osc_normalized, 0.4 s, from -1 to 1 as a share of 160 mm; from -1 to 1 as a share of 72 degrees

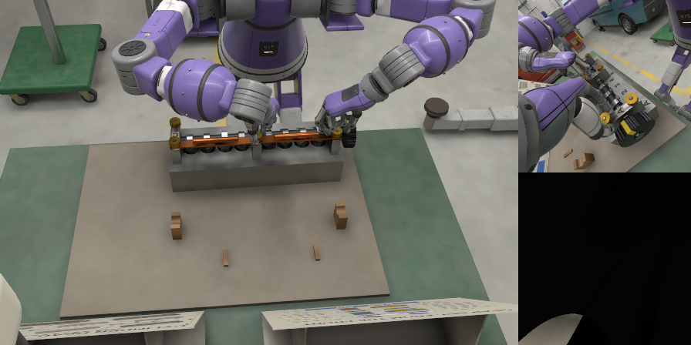R 426 -62 158, -1 1 -100, -94 33 1, 21, tips 15 29 124, 24 66 126, 6 65 125, -10 40 66. L 419 125 157, -1 1 -100, 14 99 1, 26, tips 16 -26 124, 24 -66 125, 7 -68 125, -10 -42 56. Base. Camera 1261 -134 1001, -65 6 -76, 8 100 1

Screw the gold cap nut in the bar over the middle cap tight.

[-0.001, -0.008, -0.002, -0.003, -0.002, -0.523, 0.93, 0.009, 0.056, -0.019, -0.007, -0.024, -0.012, -0.003, -0.016, -0.011, 0.000, 0.000, -0.020, -0.003, -0.002, -0.001, -0.006, -0.001, 0.563, 0.56, -0.006, -0.032, 0.008, 0.000, 0.018, 0.006, 0.000, -0.009, 0.007, 0.000, 0.002, 0.052, 0.000, 0.000, 0.000]
